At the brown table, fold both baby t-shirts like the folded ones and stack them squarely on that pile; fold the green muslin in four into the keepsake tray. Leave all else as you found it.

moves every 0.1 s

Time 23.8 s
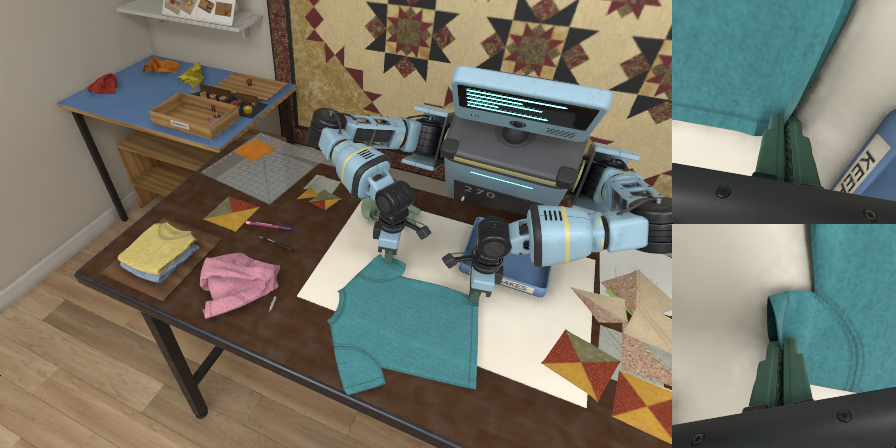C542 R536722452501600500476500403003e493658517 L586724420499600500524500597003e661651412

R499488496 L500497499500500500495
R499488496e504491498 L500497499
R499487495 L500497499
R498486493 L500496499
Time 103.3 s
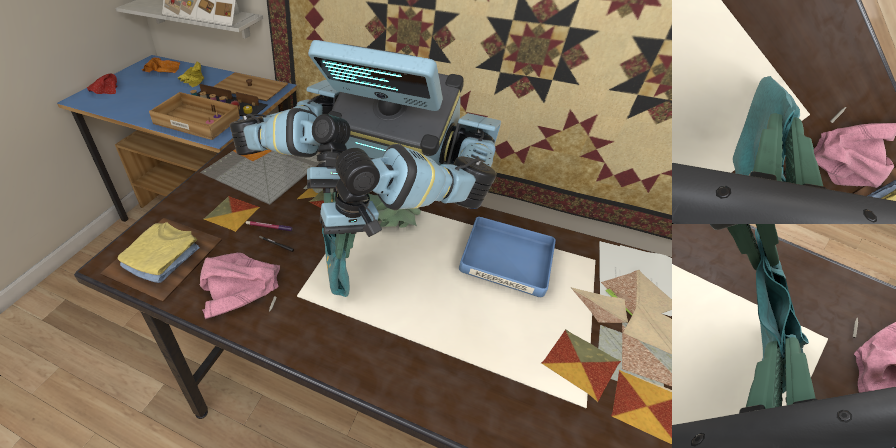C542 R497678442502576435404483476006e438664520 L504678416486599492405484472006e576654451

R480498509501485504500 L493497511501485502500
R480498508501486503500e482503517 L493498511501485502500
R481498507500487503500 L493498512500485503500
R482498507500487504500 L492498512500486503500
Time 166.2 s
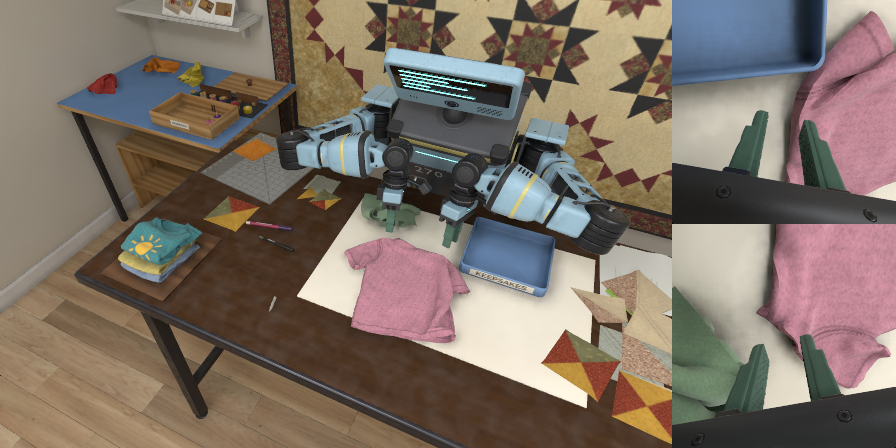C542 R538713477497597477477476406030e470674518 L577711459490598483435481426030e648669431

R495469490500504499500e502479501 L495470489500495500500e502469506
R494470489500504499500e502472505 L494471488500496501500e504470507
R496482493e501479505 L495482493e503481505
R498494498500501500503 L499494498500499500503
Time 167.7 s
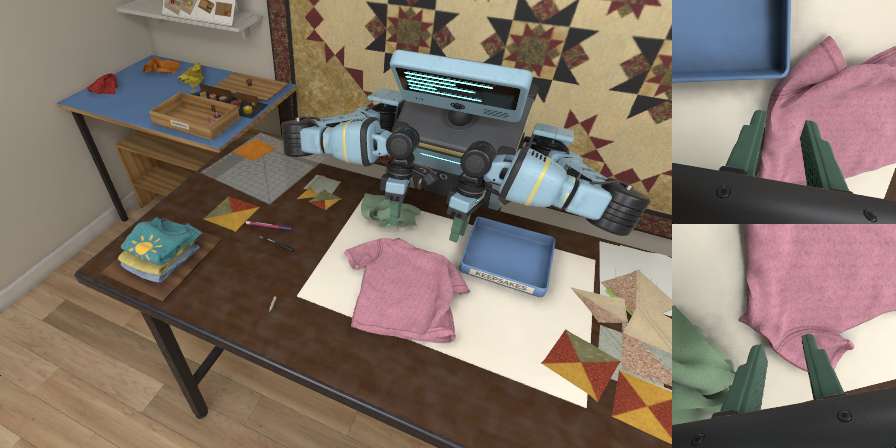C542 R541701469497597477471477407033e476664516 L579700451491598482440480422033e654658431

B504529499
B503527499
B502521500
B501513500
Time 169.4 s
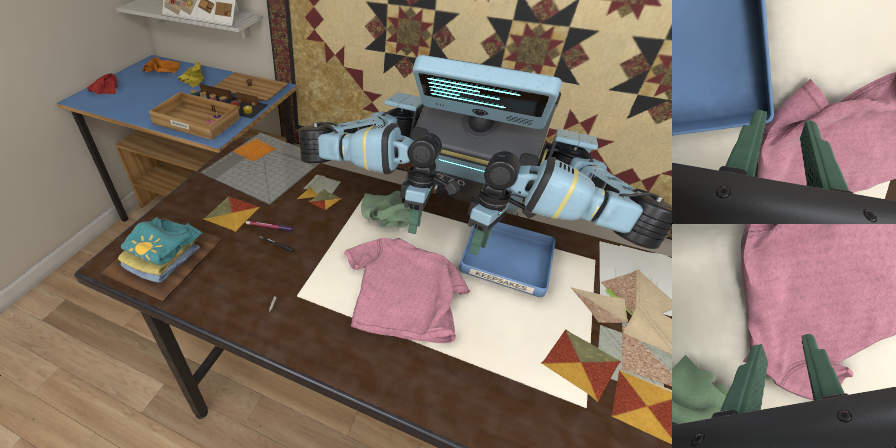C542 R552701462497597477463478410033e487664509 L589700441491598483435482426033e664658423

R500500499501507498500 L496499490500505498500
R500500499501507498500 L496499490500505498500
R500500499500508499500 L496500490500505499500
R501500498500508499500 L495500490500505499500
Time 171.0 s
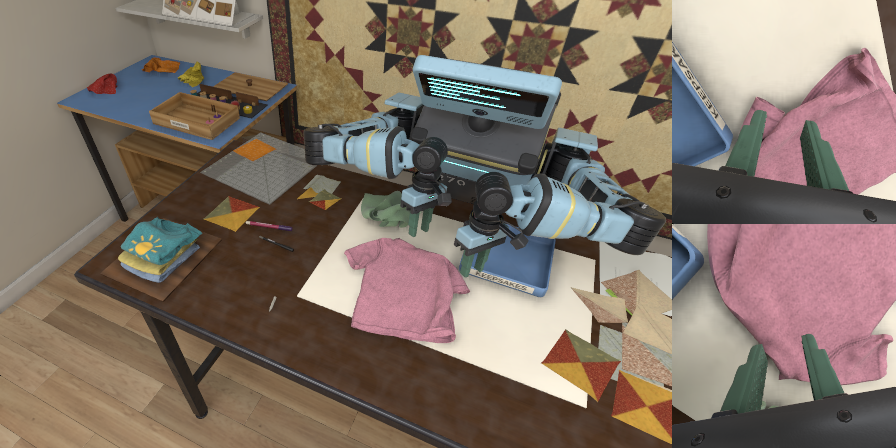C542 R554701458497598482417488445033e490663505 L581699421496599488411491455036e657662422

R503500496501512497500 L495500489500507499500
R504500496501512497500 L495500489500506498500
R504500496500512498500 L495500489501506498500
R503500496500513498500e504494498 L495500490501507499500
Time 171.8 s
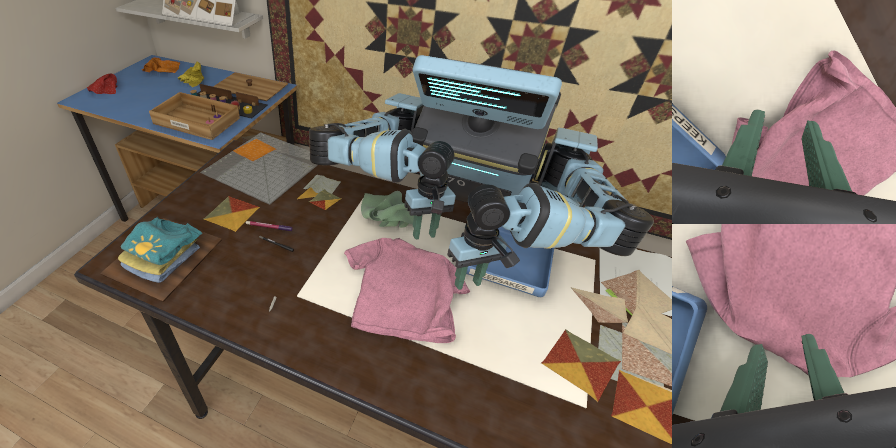C542 R557701454498599485402495481033e494661502 L576699411498600490404496474036e652663423

R504500495501513498500 L495500492500506500500
R504500495501513498500 L496500492500506500500
R504500495501513498500 L496500492500506499500
R504500495501513498500 L496500492500505499500
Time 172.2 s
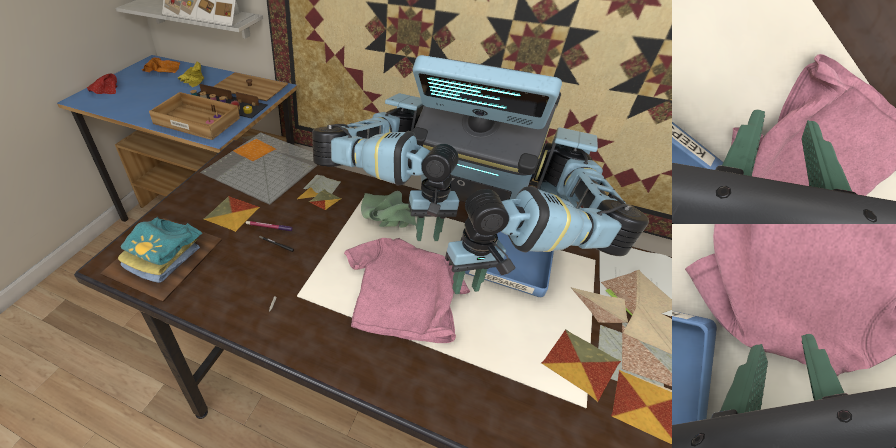C542 R559701452498599487400498501033e497660500 L575699408498600491402497483036e649663423

R504500494500514498500 L496500493500505500500
R506500494500514498500 L496501494500505500500
R507500494501515498500 L496501494499505499500
R507501492501516498500 L496501494499506499500
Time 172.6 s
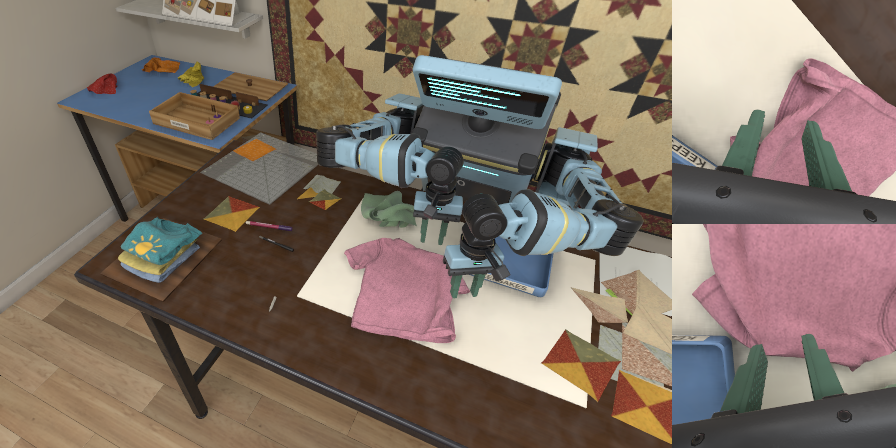C542 R562701449499599489403501523033e500660498 L573699405499600491401498490036e647663423

R508501491501516498500 L496501494500506500500
R509501491501517498500 L496503494500505500500
R510502490501518498500 L496503494500505500500
R511502489501518498500 L496503495500506500500
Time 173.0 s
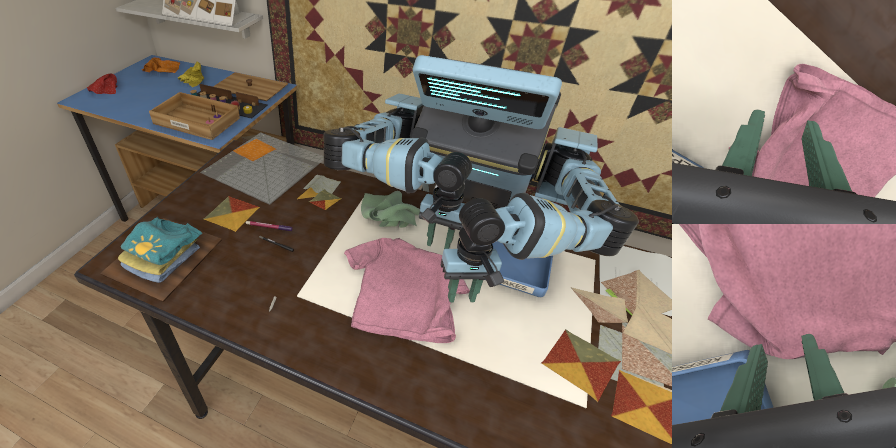C542 R566702445499600491412503548033e504659494 L571700402498600491400498499036e645664423

R511502489501518499500 L496504495500506500500
R511503489501518499500 L496504495500505499500
R511503489501517498500 L497504495500505499500
R512504489501517498500 L497505496499505500500
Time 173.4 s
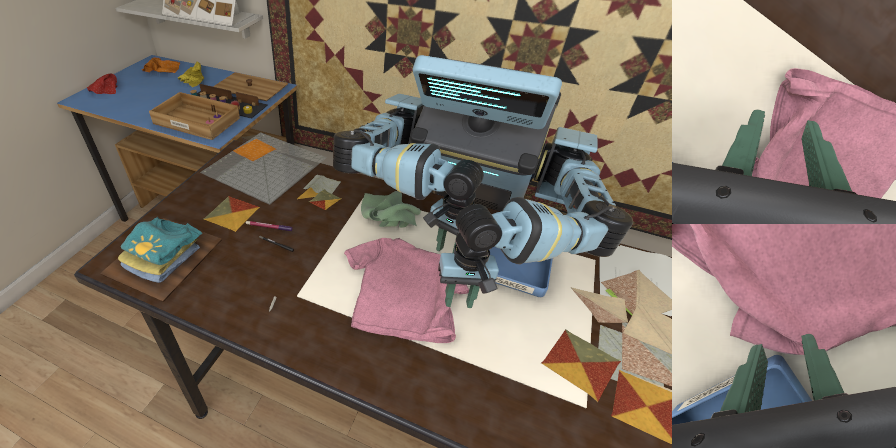C542 R571703440499600494429504570033e511659490 L570702400498600491400499507036e643665424

R512504489501517499500 L497505496499504500500
R511504489501516499500 L497505496500504500500
R510504490501515499500 L496505497500504500500
R510504491501513499500 L497505497500504499500
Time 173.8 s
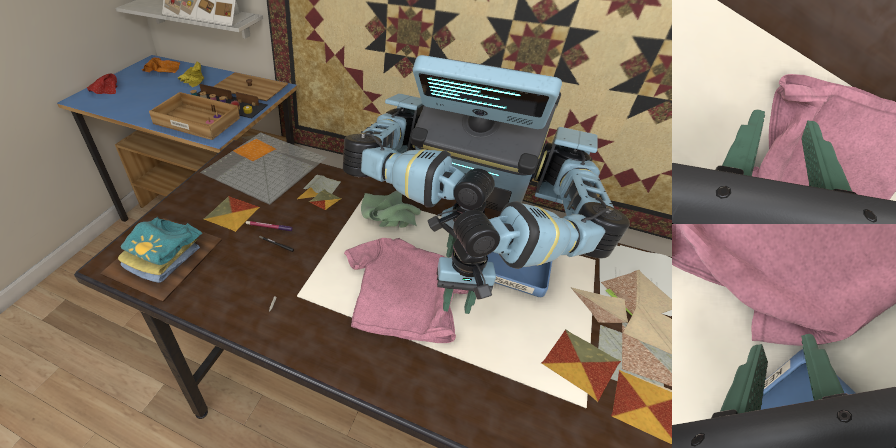C542 R576705436499600496448503586033e517659487 L568704398498600491401499514036e641666424

R509504492501512500500 L498505497500503499500
R508504492501511500500 L498506498500503500500
R507504493500510499500 L498506498500503500500
R506504494500509499500 L498505498500502500500
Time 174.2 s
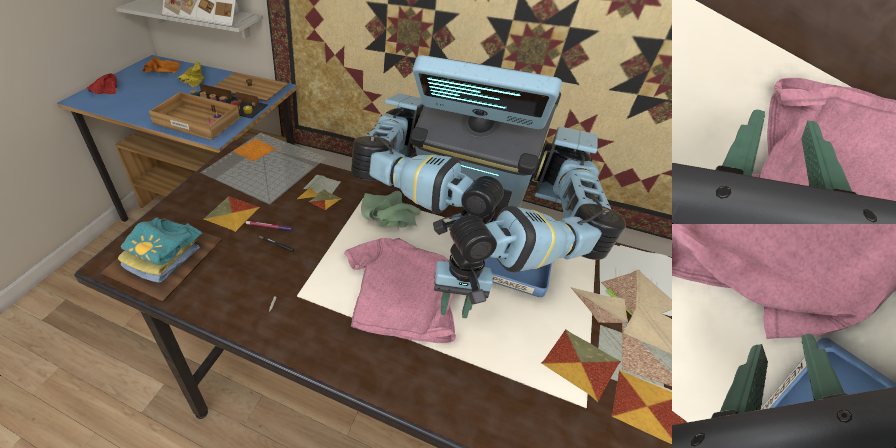C542 R579706432500600498464502593033e523660485 L568707397498600491402500519036e640667424

R505505495500507500500 L498505498500502500500
R504505496500506500500 L499505499
R503505497501504500500 L499505499
R502504498501502500500 L499505500
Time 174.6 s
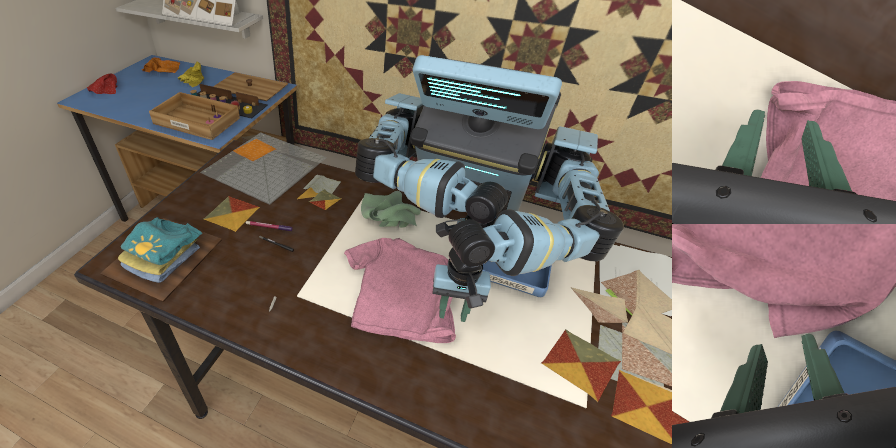C542 R581709431500600498472501596033e525661484 L567709396498600491402500521036e640668424

R502505499500501500500 L500505500500501500500
R501505499 L500505500
R500505500 L500505500
R499504500
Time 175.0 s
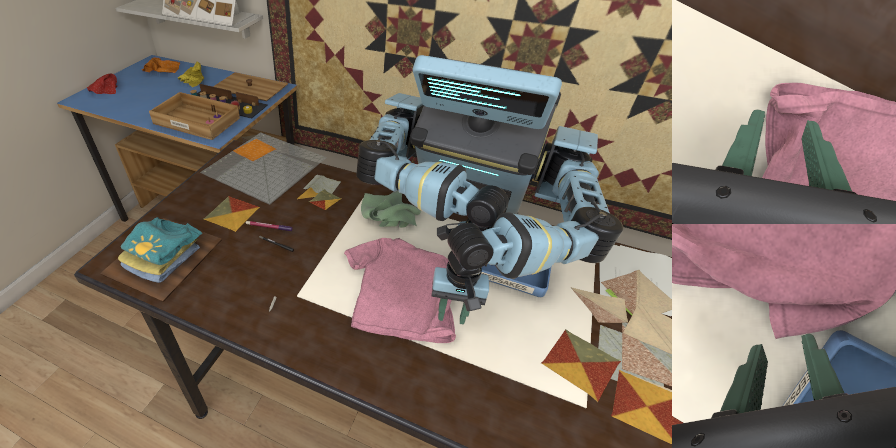C542 R582711430500600499473501596033e526662483 L567711396498600491402500522036e640669424

L500501500
hold
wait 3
L500499500
hold
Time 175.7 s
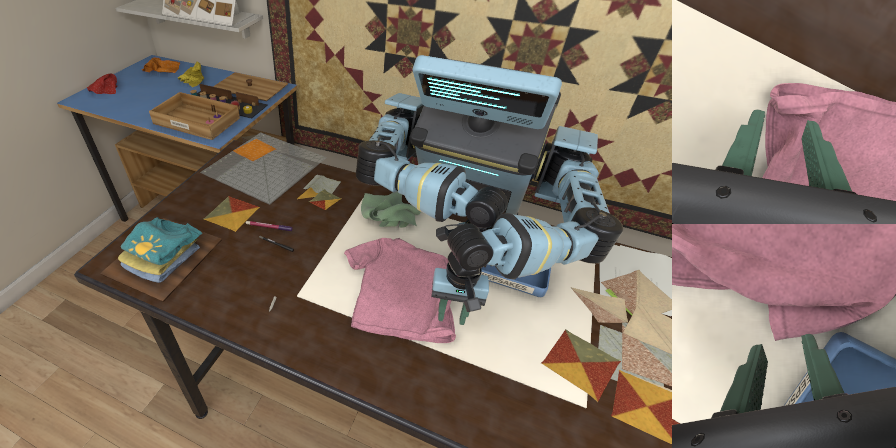C542 R582711430500600498473501596033e525662483 L567711396498600491402500521036e640669424

hold
hold
R500503500 L500503500
R500506500 L500505500
R500508500 L500506500
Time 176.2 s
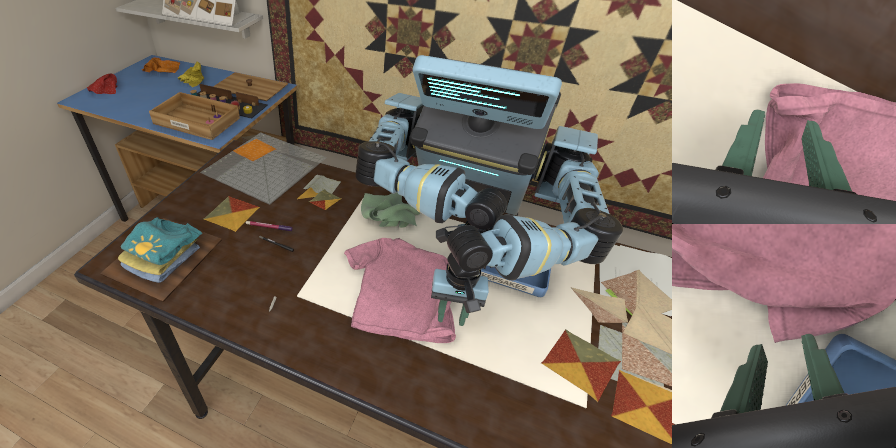C542 R582713430500600498473501596033e525663483 L567712396498600491402500521036e640670423

R500508500 L500506500
R500508500 L500506500
R500507500 L500506500
R500507500 L500506500
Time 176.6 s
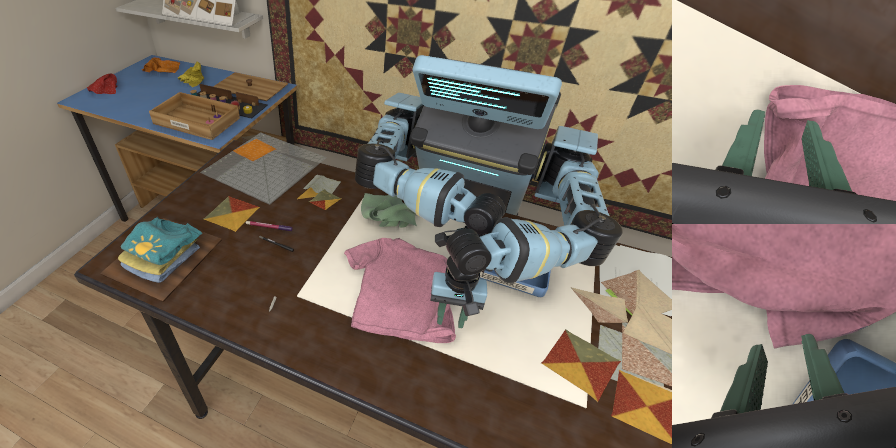C542 R582716430500600498473501596033e525665483 L567715396498600491402500521036e640671423

R500507500 L501505500
R500507500 L501505500
R500506499 L500504500
L500503500
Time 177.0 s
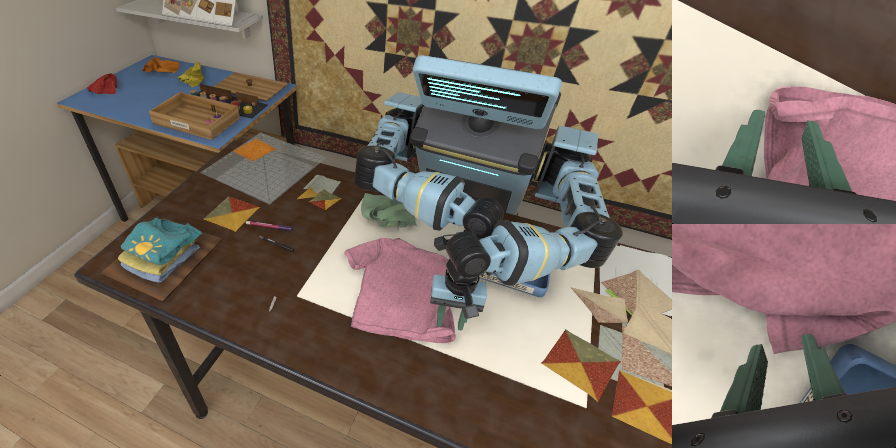C542 R582719430500600499473501596033e525666483 L567717396498600491402500521036e641672423

hold
hold
hold
R501500500500501498500 L500500501503500499500
R501501500501501497500 L501500503507500498500
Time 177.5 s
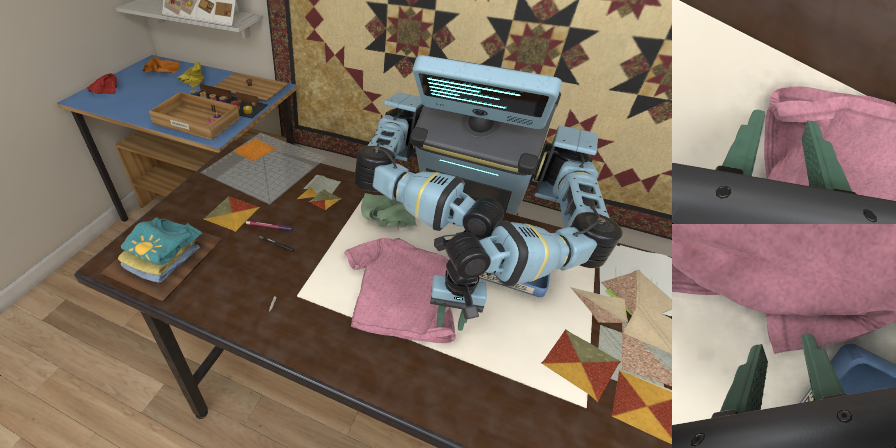C542 R582719430501600498474502596033e524666483 L567717396499600493402500521036e640673423

R500502500501500496500 L501501505509500498500
R500502500501499495500 L501501505509500498500
R501502500501500496500 L501502505509500498500
R501503500501500496500 L501503505509500498500
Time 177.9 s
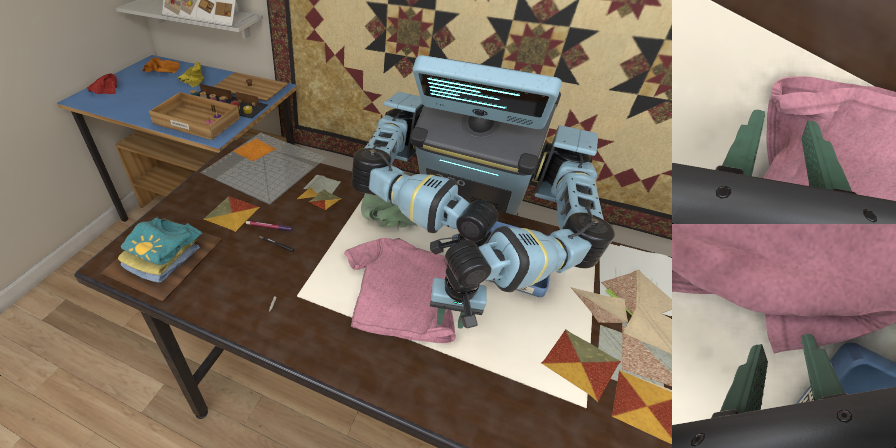C542 R582720430507600500474502596033e523668483 L567718399501600507402500521036e637674424

R500504500 L501504503506500498500
R500505500 L500505502503500499500
R500506500500500499500 L500507501
R501506500 L501508500
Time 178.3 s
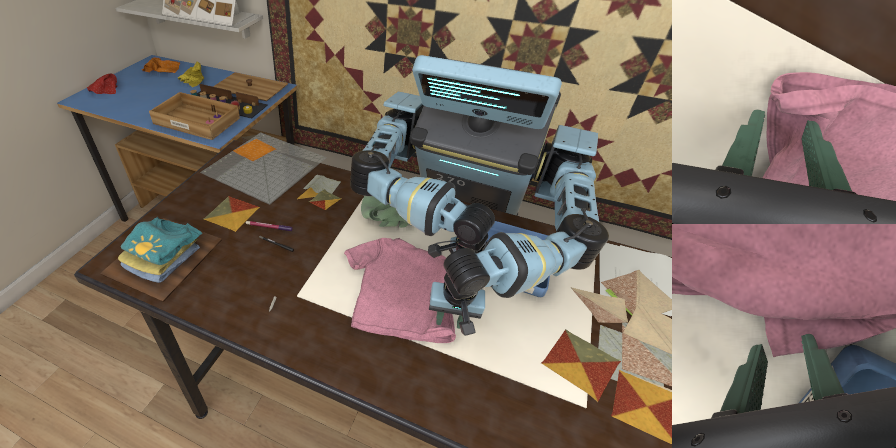C542 R582722430510600501474502596033e521670483 L568720400503599513402500521036e635675424

R500507500 L501509499
R500507500 L500509500
R500507500 L500509500
R500506500 L500507500
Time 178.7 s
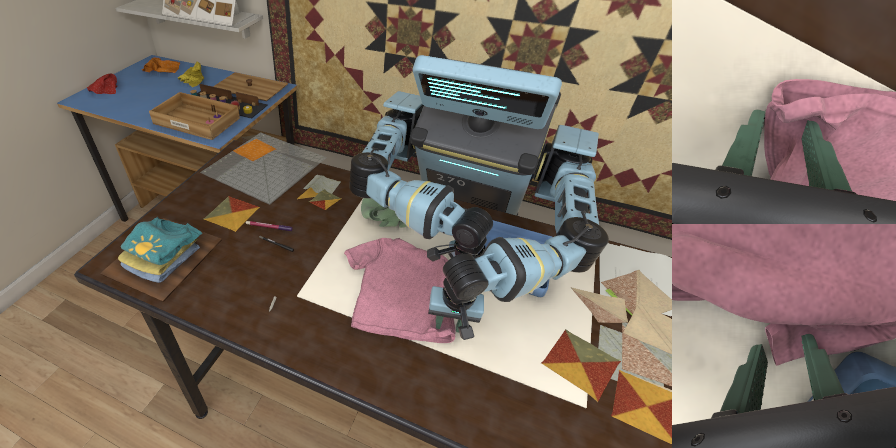C542 R582725430510599501474502596033e521672483 L568724400503599513402500521036e636678424

R500504500 L500504500
hold
hold
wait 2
R500503500500500500496 L500503500500500499494
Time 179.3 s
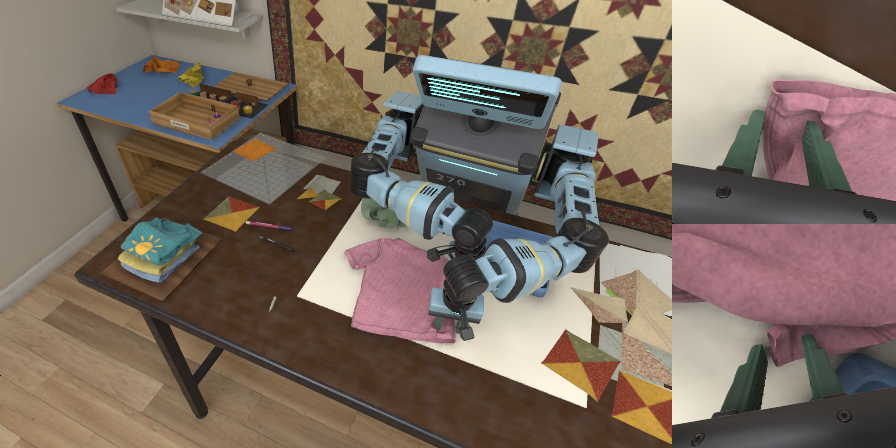C542 R582725430510600501474502596033e521672483 L568724400502599512402500521036e636678424

R500503500500500500490 L500502500500500499490
R499503501 L500502500
R499503501500500500494 L500503500501500500492
hold
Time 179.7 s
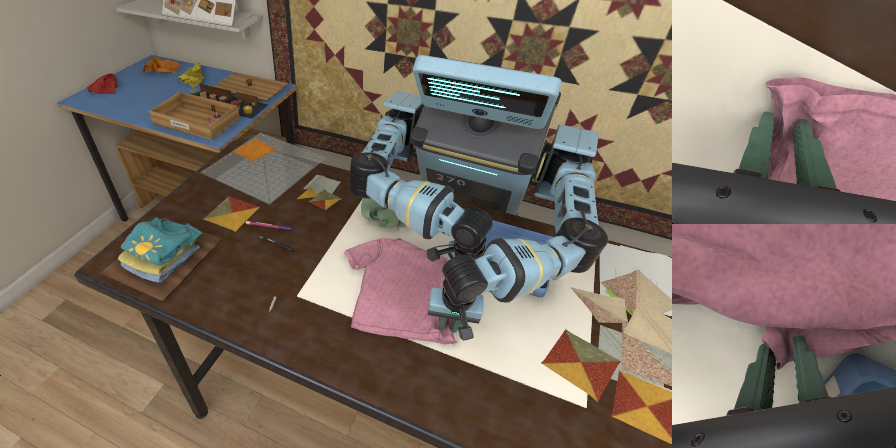C542 R582725431510600501474501596018e521672483 L567724400502599513402500521018e636678424

R500503500500500500495 L500502499500500499494
R500503501
R499503501500500500494 L500503500500500500494
R499503502500500500494 L500503500500500500494
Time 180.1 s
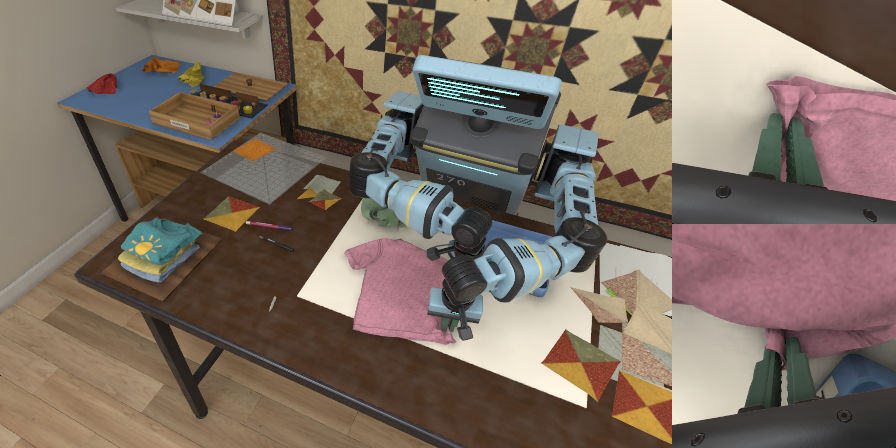C542 R582725431510600501473501596005e521672483 L567724400503599512402500521005e636678424

R499503502
L499503500
hold
hold
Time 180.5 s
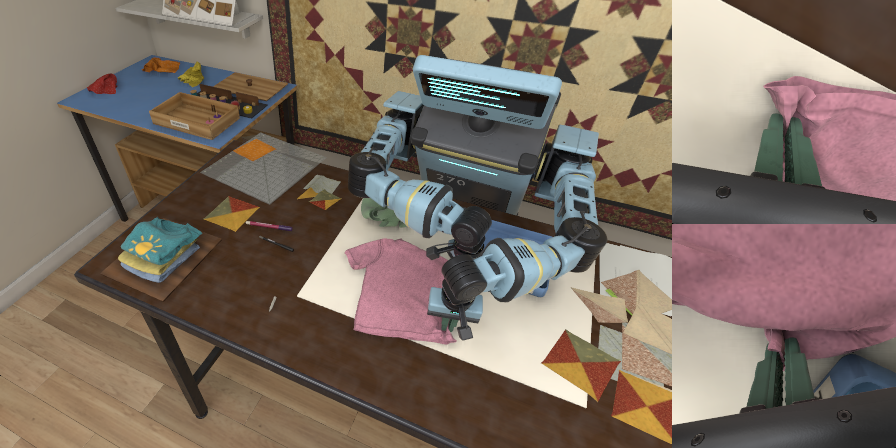C542 R582725432510600501473502596005e520672483 L567724400503599512402500521005e635678424

hold
hold
R501500501498498501500 L500502499
R502497502495496502500 L500501499500500500500
R503494502493495502500 L500500499499500500500
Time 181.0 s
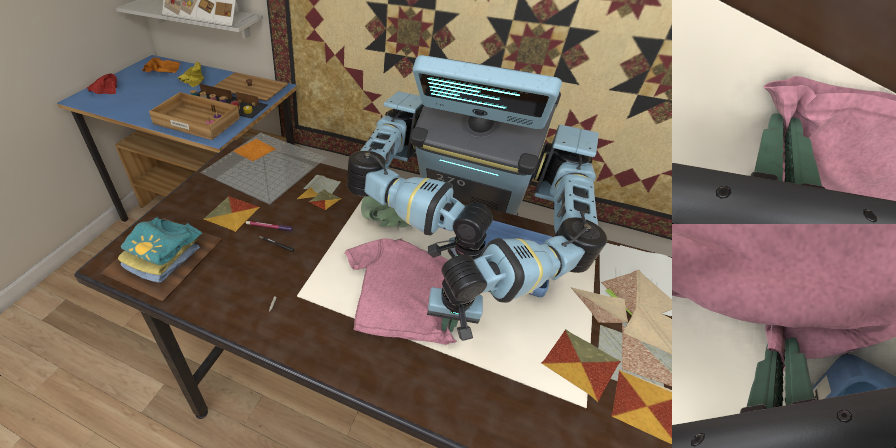C542 R582724432508600496469506595005e519671484 L567724400503599512402500521005e635678424

R504491502492495502500 L500498499498500500500
R504489503492494503500 L500497499498500501500
R503489504492493504500 L500496500498500501500
R503489503492492504500 L500496500498500501500
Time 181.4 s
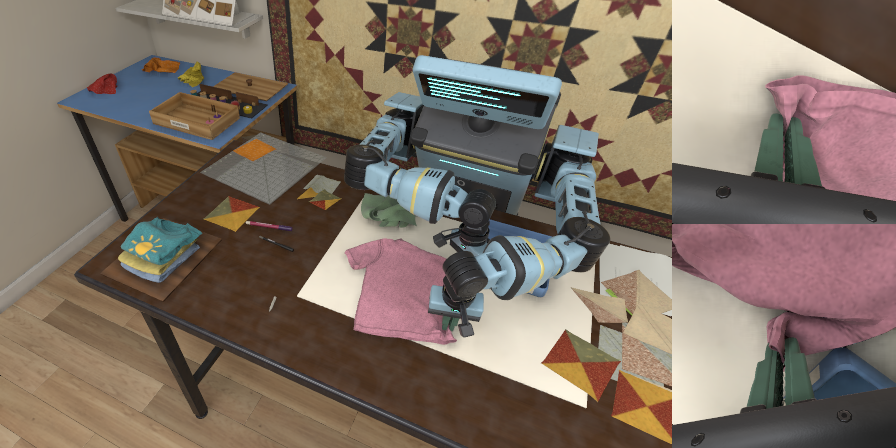C542 R584719434504599484460516590005e518667485 L567723399502600509402500521004e636677424

R503488504492491505500 L499496499498500500500
R503487504492490505500e500483504 L499495498497500500500
R502487504492490506500e500484504 L499495499497500501500
R502487505493489507500 L500495499497500501500
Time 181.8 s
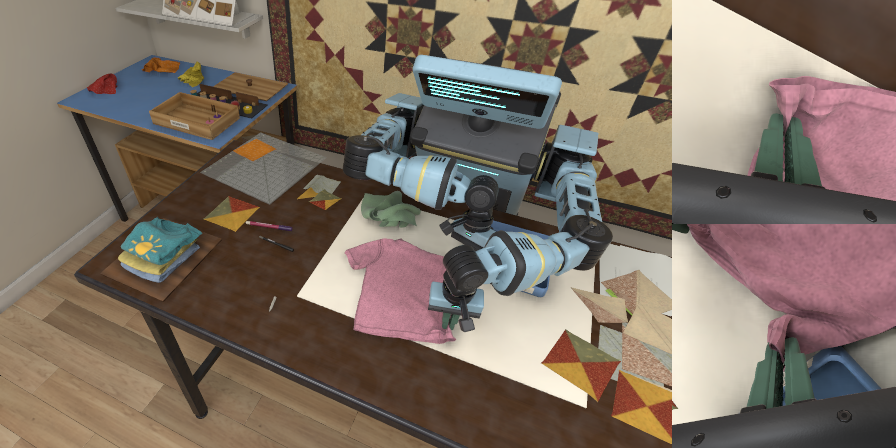C542 R585714436500596473445523580005e517660487 L567721399501600505402500521004e637675424

R502486505494488507500 L500494499497500501500
R500485506495488507500 L499493499497500501500
R499486507495487508500 L498493499496500501500
R498486508495486509500 L497493499496500501500
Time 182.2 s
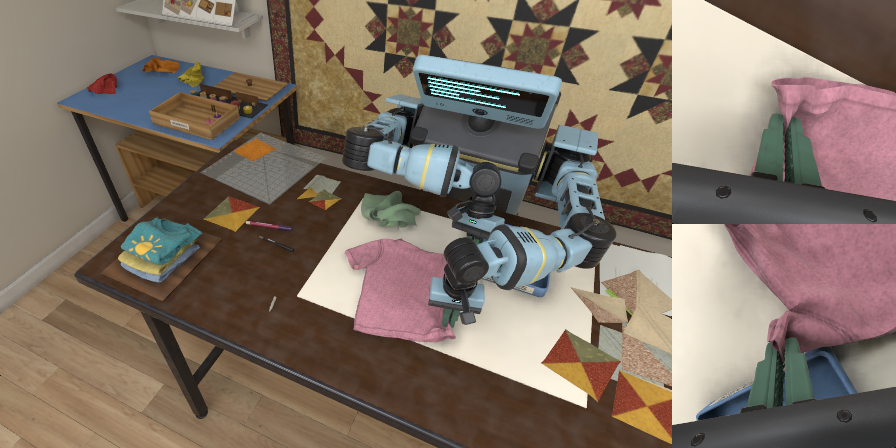C542 R585707438495593464428522566005e517655488 L566718398500600499402500521004e638674424

R497486508495486509500 L497493499496500501500
R495486507496486509500 L497493499496500501500
R495486506497487508500 L497493498496500501500
R495488505498489507500 L497493498497500501500
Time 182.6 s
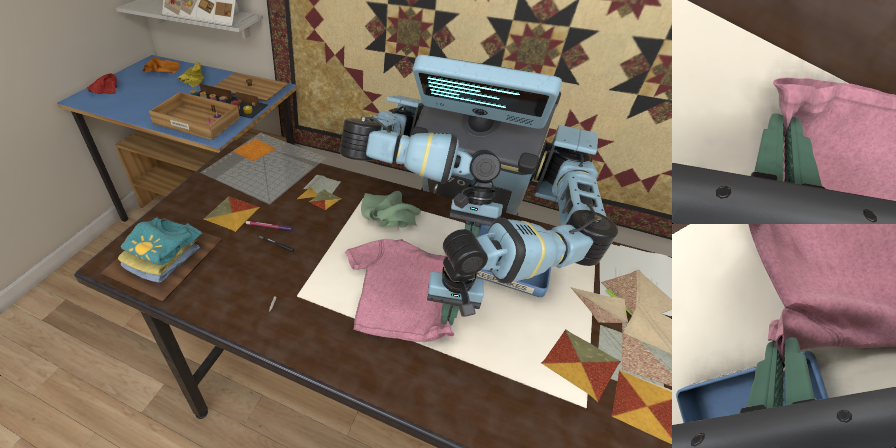C542 R583701441492590456414515548005e516650491 L565715397499600493402500521004e638672424

R495489504499491506500 L497493499497500501500
R495490503499492506500 L497494499497500501500
R495491503498492505500 L497495499497500500500
R496491502498493504500 L496495499497500500500
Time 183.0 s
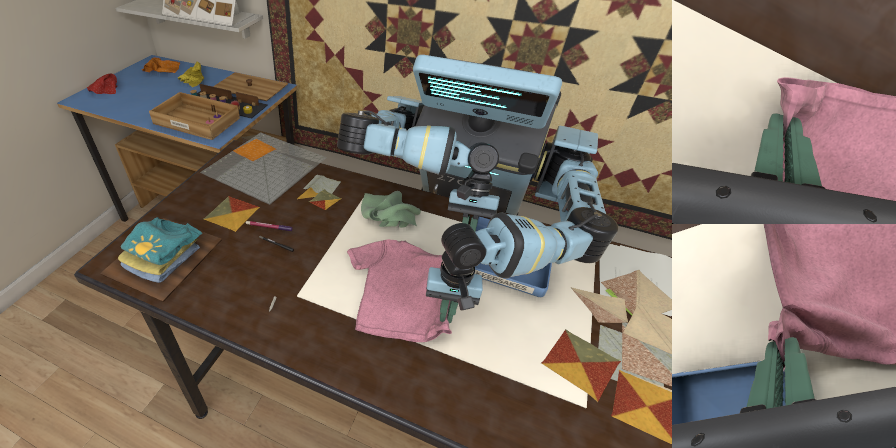C542 R581697443490588453407509536005e514647494 L564712397498599489402500521004e638670424

R495491502499494504500 L496495499497500501500
R495492502499495504500 L497496499498500501500
R496494501499495503500 L497496498498500501500
R496495500499496502500 L497497499
